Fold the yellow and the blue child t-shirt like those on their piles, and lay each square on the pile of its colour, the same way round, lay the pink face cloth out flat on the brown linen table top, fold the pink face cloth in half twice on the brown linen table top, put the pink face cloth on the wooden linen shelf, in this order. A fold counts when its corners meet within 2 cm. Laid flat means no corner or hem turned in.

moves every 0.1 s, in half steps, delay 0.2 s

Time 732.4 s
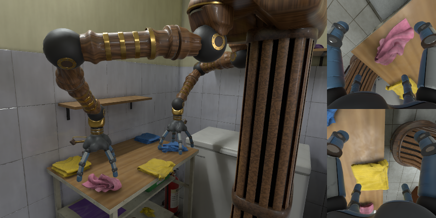C511 R531620553500600500515500401195t500390679i610500679m500610678r390500679e581490622 L428620470500600500412500548196t500610679i610500679m500391679r390500679e441488384

B474499499
B488499499
hold
hold
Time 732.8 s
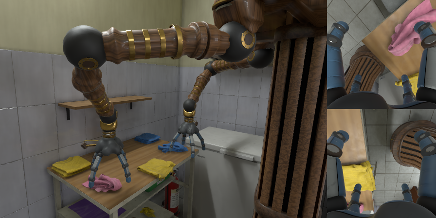C511 R544620545500600500515500401195t500390679i610500679m500610678r390500679e592490615 L441620462500600500413500549196t500610679i610500679m500391679r390500679e451489379

hold
hold
hold
hold
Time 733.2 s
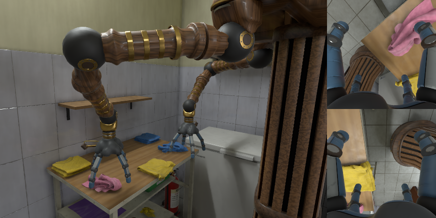C511 R543621546500600499515499401195t500390679i610500679m500610678r390500679e592490615 L440621463501600500413501549196t500610679i610500679m500391679r390500679e451488378

hold
hold
hold
R501498502501500504500t500502500i498500500m500497500r502500500 L503494500t500498500i498500500m500502500r502500500
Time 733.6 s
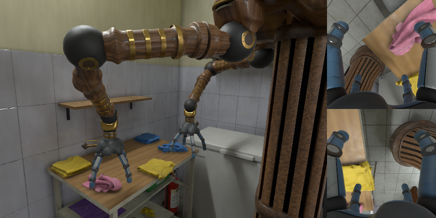C511 R544620545500600500515500401195t500390679i610500679m500610678r390500679e592490615 L441620462500600500413500549196t500610679i610500679m500391679r390500679e451489378

R501494502503500508500t500507500i493500500m500492500r508500500 L507490499502498499500t500492500i492500500m500508500r507500500
R501494502505498509500t500512500i489500500m500487500r512500500 L510486500t500488500i488500500m500512500r512500500
R501494502506498511500t500511500i489500500m500488500r511500500 L508486501502498499500t500489500i489500500m500512500r511500500
R501494504506500513500t500508500i489500500m500488500r511500500 L507486502502498499500t500492500i489500500m500511500r511500500
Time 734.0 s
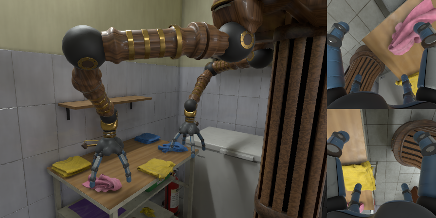C511 R543620546497600501515501401189t500395679i605500679m500604679r395500679e593490616 L441619462501600501412501548189t500604679i605500679m500396679r395500679e451488377

R498494504506498513500t500505500i489500500m500488500r511500500 L508486501502498499500t500495500i489500500m500511500r511500500
R499494506506498513500t500505500i489500500m500488500r511500500 L510484500502498499500t500495500i489500500m500512500r511500500
R500494503507498515500t500506500i489500500m500488500r511500500 L511484501502496499500t500494500i489500500m500512500r511500500
R500492503507498515500t500507500i489500500m500488500r511500500 L511482501502496499500t500493500i489500500m500512500r511500500
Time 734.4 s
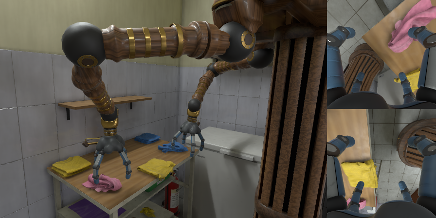C511 R542619547487599505516507402163t500406679i591500679m500588679r409500679e598492617 L442616463502600502411501547163t500593679i590500679m500411679r410500679e452486376

R499492506507500515500t500508500i489500500m500488500r511500500 L510482503503498498500t500492500i489500500m500512500r511500500
R499492506508500517500t500509500i489500500m500488500r511500500 L510482503503498498500t500492500i489500500m500512500r511500500
R498492504509498518500t500509500i489500500m500488500r512500500 L511480504502496499500t500491500i489500500m500512500r512500500
R498492504508498517500t500509500i489500500m500495500r512500500 L511480501502496499500t500491500i489500500m500511500r512500500
